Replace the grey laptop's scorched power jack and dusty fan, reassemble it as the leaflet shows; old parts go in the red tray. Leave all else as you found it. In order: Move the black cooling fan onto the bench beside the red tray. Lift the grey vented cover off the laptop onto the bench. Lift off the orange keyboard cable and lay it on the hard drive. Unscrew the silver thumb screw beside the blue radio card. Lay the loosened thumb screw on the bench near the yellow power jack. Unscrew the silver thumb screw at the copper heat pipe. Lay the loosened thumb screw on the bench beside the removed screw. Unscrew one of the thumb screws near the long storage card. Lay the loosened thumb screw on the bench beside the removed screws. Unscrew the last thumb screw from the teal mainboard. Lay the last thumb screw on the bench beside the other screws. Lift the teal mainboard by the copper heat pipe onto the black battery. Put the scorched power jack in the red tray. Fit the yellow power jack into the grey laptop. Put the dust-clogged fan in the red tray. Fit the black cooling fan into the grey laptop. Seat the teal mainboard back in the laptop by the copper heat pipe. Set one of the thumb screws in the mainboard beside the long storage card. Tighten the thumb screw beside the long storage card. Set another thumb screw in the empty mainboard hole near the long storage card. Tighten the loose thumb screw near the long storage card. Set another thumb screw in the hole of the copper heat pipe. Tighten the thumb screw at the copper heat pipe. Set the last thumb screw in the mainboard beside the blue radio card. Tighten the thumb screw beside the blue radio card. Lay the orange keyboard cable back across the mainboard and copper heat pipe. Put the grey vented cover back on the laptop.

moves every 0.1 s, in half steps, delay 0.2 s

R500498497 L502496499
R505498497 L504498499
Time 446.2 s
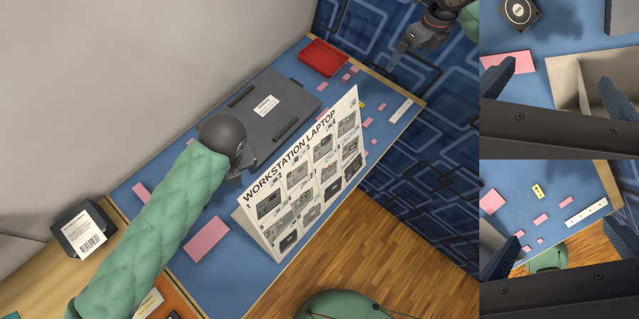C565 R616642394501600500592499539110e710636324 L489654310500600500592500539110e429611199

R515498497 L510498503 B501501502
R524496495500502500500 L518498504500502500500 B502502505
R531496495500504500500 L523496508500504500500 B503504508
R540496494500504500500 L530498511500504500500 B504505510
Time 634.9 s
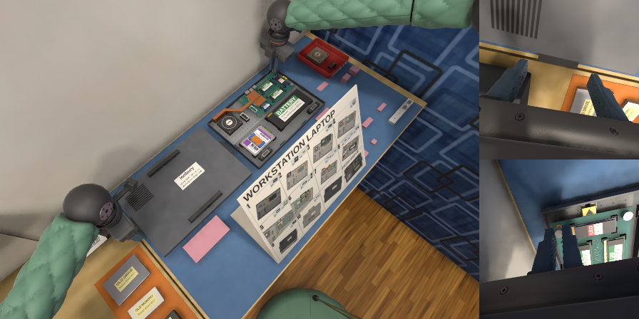C565 R527683430499600501571501429010e627578365 L419679286499600500571500429080e390619163

R500506497501500502500
R500508497
R500508497
hold
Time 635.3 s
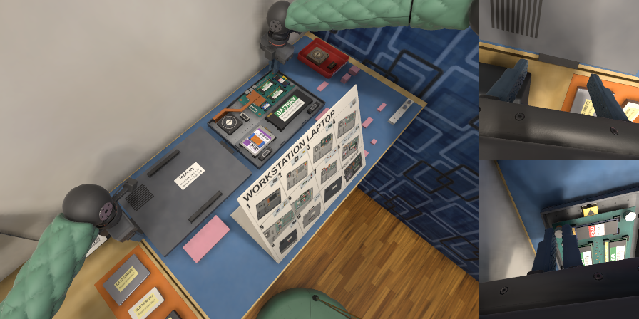C565 R527684430499600501571502430010e627579365 L419679286500600500571500429080e390620163

hold
hold
R502498499e476502505
R502488496
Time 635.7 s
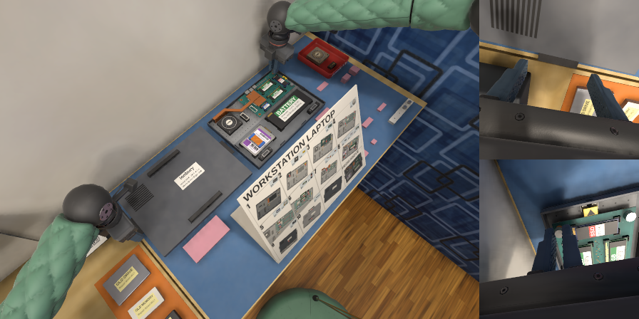C565 R527684430498600502571502429010e626579365 L419679286499600500571500429080e390620163

R502486496
hold
R500490497
hold
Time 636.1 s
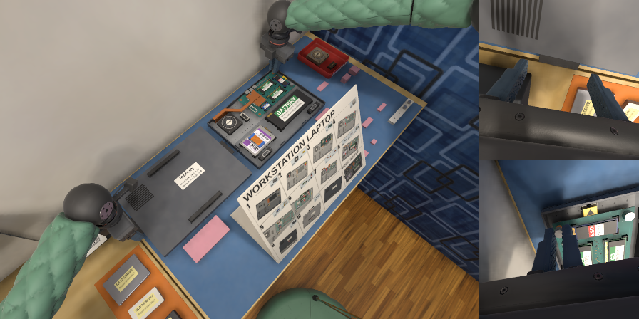C565 R527684430499600501571502429010e627578365 L419679286500600500571500429080e390619163

hold
hold
R500502497
R499508496
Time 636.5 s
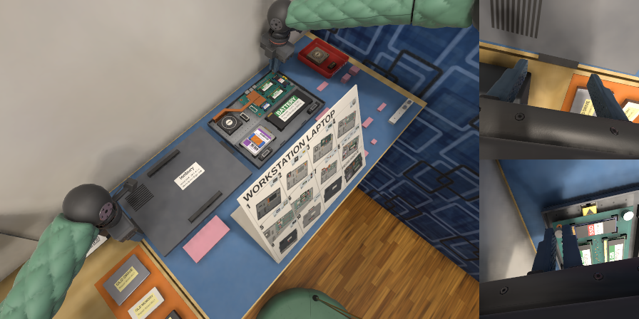C565 R527683430499600501571502429010e627578365 L419679286499600500571500429080e390619163

R499510496
R500506497
R500504497
hold
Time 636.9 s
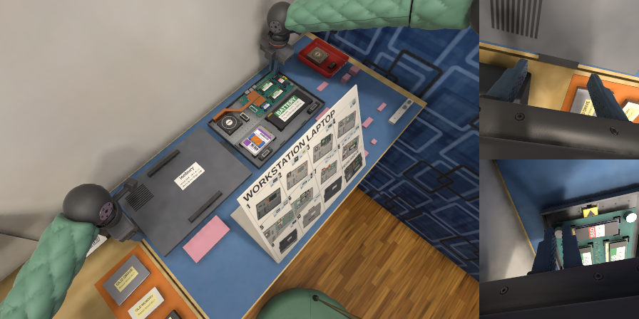C565 R527685430499600501571502429010e626578365 L419679286499600500571500429080e390619163

hold
R500498497500498500510
R500498497500498500504
hold
hold
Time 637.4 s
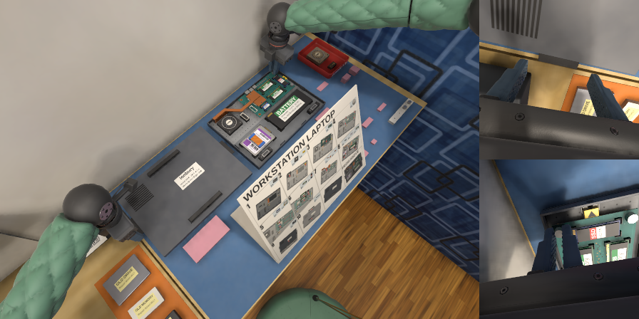C565 R527686430499600501571502430010e626579365 L419679286499600500571500429080e390619163

R493496493
R479494488
R480494482
R496492481
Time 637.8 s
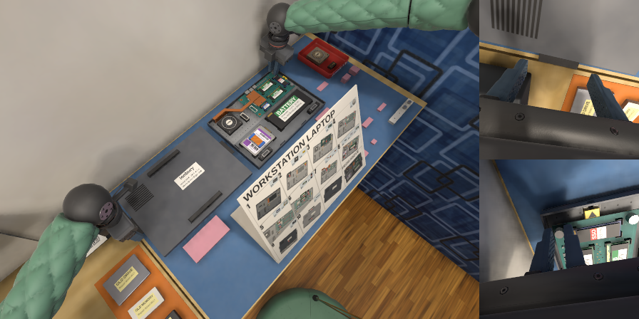C565 R527686430499600501571502430014e626579365 L419679286499600500571500429080e390619163

R515494494
R534496517
R535498532e487508502
R516498526e470506507
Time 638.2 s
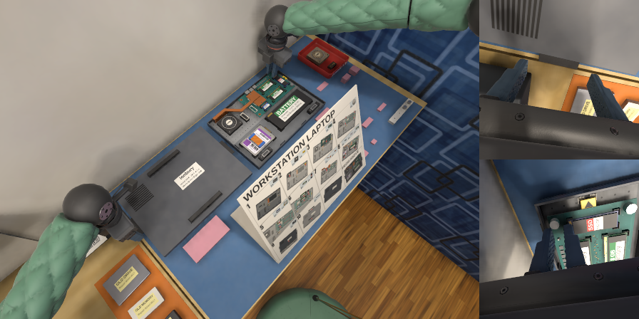C565 R525685427498600501572502430014e626579365 L419679286500600500571500429080e390619163

R488494504
R465492476
R464492464
R484494467
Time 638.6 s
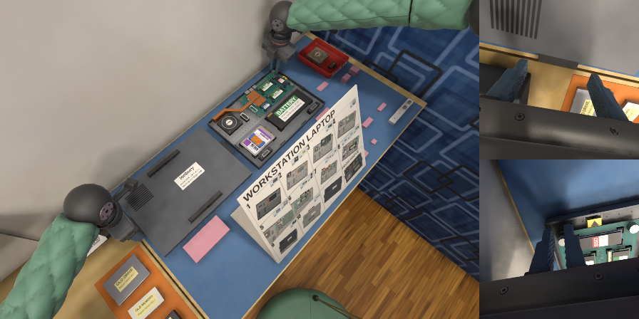C565 R529686432499600501571502430014e626579365 L419679286499600500571500429080e389620163

R513494491
R536496519
R535498532
R516498526e467506506
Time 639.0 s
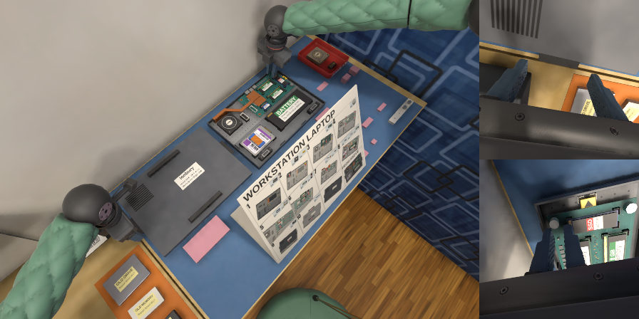C565 R525685427499600501572502430014e626579365 L419679286500600500571500429080e389620163

R486496505
R464492477
R465494461
R485494469
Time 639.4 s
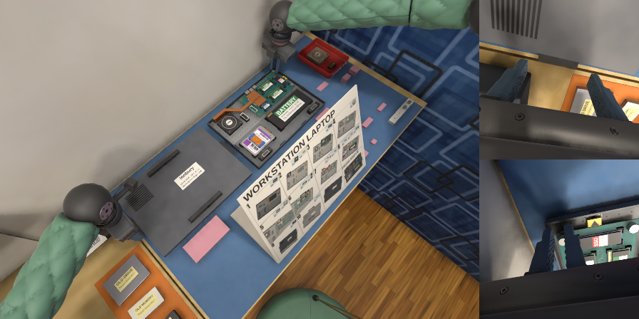C565 R529686432499600501571502430015e626579365 L419679286499600500571500429080e390619163

R513496491
R536496519
R535496532500502500500
R516496526
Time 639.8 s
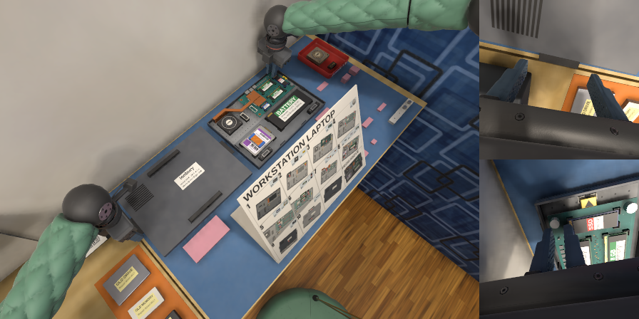C565 R525685427499600501572502430014e626579365 L418679286500600500571500429080e390620163

R487496502
R464496474e457504509
R464496464
R486494470
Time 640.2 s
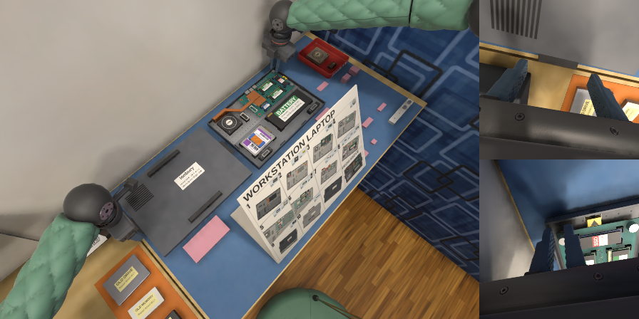C565 R529686432499600501571502430014e626580365 L419679286499600500571500429080e390620163

R513496491
R536496516
R537496530
R516498526
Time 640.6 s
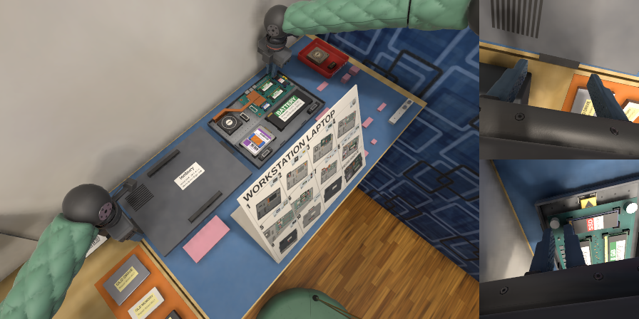C565 R525685427499600501571502430014e626579365 L418679286500600500571500429080e389620163

R485496503
R465494476e453502509
R464494464e467504506
R485494469e487506502
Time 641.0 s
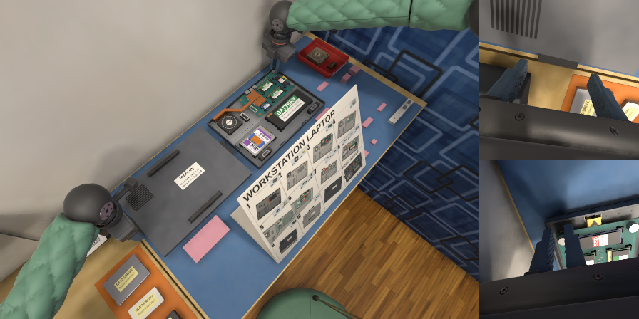C565 R529686432499600501571501430014e626579365 L419679286499600500571500429080e389620163

R515496490e496506501
R536494519e497506500
R536496533
R516498526
